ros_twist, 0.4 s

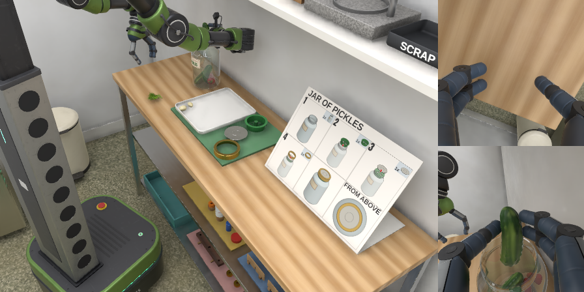R 661 -110 250, 51 84 -17, 86 -51 0, 21, tips 0 -19 146, 12 18 147, -12 20 148. L 559 165 78, 3 -27 -96, -100 3 -4, 60, tips 0 39 145, 12 -38 147, -12 -38 147. Base. Camera -541 -1151 934, 60 49 -63, 63 -78 -1

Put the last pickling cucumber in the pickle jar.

right_twist: {linear: {x: 0.001, y: 0.000, z: -0.035}, angular: {x: 0.01, y: 0.00, z: 0.00}}
right_gripper: {position: 0.007}
right_thumb: {thumb_x: 0.000, thumb_y: -0.025, thumb_z: 0.005}
right_index: {index_x: 0.000, index_y: 0.021, index_z: 0.003}
right_middle: {middle_x: 0.000, middle_y: 0.021, middle_z: 0.003}
left_twist: {linear: {x: 0.000, y: 0.000, z: 0.000}, angular: {x: 0.00, y: 0.00, z: 0.00}}
left_gripper: {position: 0.061}
left_thumb: {thumb_x: 0.000, thumb_y: 0.000, thumb_z: 0.000}
left_index: {index_x: 0.000, index_y: 0.000, index_z: 0.000}
left_middle: {middle_x: 0.000, middle_y: 0.000, middle_z: 0.000}
cmd_vel: {linear: {x: 0.000, y: 0.000}, angular: {z: 0.000}}
